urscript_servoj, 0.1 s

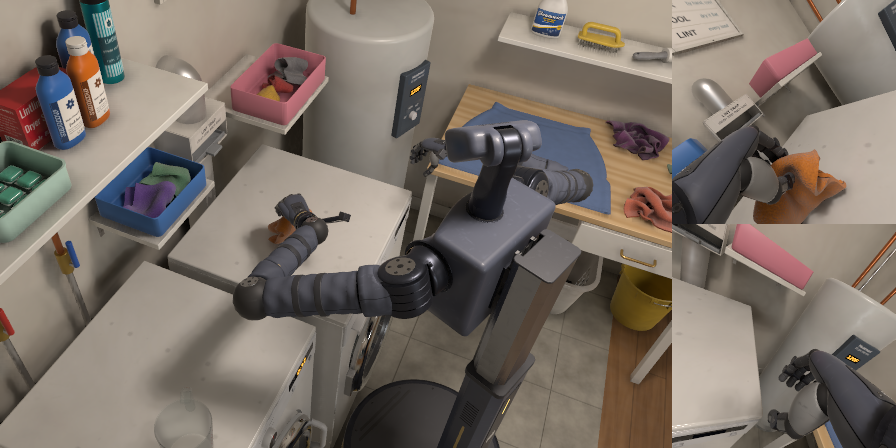R joints -22 63 18 129 41 -57 44, 459 -376 987, 22 11 -97, 97 -15 21, 42, tips 15 19 124, 21 75 125, 4 75 125, -13 76 122, -27 78 109. L joints 69 40 -95 111 0 -51 86, 586 51 962, 45 -20 -87, -82 31 -49, 9, tips 15 -37 123, 21 -61 126, 4 -61 125, -13 -57 122, -28 -58 110. Torso joints 745. Base. Camera -346 933 2224, 46 -53 -71, -71 -70 6
servoj([-0.3866, 1.0943, 0.3105, 2.2549, 0.7198, -0.9985, 0.7633]) # right
rq_move(144) # right
set_thumb([0.015, 0.019, 0.124]) # right
set_index([0.021, 0.075, 0.125]) # right
set_middle([0.004, 0.075, 0.125]) # right
set_ring([-0.013, 0.076, 0.122]) # right
set_little([-0.027, 0.078, 0.109]) # right
servoj([1.1972, 0.6972, -1.6508, 1.9350, -0.0060, -0.8840, 1.5074]) # left
rq_move(231) # left
set_thumb([0.015, -0.037, 0.123]) # left
set_index([0.021, -0.061, 0.126]) # left
set_middle([0.004, -0.061, 0.125]) # left
set_ring([-0.013, -0.057, 0.122]) # left
set_little([-0.028, -0.058, 0.110]) # left
set_torso([0.745])
set_base([0.000, 0.000, 0.0000])

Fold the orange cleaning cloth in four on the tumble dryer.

servoj([-0.3871, 1.0935, 0.3097, 2.2545, 0.7184, -0.9982, 0.7633]) # right
rq_move(143) # right
set_thumb([0.015, 0.018, 0.124]) # right
set_middle([0.004, 0.076, 0.125]) # right
servoj([1.1874, 0.7443, -1.5848, 2.0094, -0.0655, -1.0052, 1.5409]) # left
rq_move(255) # left
set_thumb([0.016, -0.044, 0.121]) # left
set_index([0.020, -0.054, 0.124]) # left
set_middle([0.004, -0.058, 0.124]) # left
set_ring([-0.013, -0.056, 0.121]) # left
set_little([-0.028, -0.057, 0.110]) # left
set_base([0.000, 0.000, -0.0004])
